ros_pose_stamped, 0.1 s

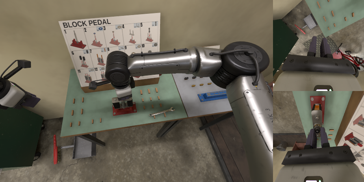R 472 11 152, 0 0 -100, 98 17 0, 15. L 470 345 203, 13 -11 -98, -65 -76 0, 15. Base. Head -8 60. Camera 226 -10 604, 49 -7 -87, -14 -99 0
right_pose: {position: {x: 0.4723, y: 0.0108, z: 0.1519}, orientation: {x: -0.642, y: -0.766, z: 0.000, w: 0.002}}
right_gripper: {position: 0.0153}
left_pose: {position: {x: 0.4703, y: 0.3453, z: 0.2030}, orientation: {x: 0.936, y: -0.342, z: 0.082, w: 0.031}}
left_gripper: {position: 0.0152}
base: {forward: 0.0000, left: 0.0000, turn_left: 0.000}
head: {pan: -0.144, tilt: 1.049}

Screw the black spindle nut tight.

right_pose: {position: {x: 0.4767, y: 0.0132, z: 0.1509}, orientation: {x: -0.422, y: -0.907, z: 0.001, w: 0.002}}
left_pose: {position: {x: 0.4704, y: 0.3457, z: 0.2031}, orientation: {x: 0.936, y: -0.342, z: 0.082, w: 0.031}}
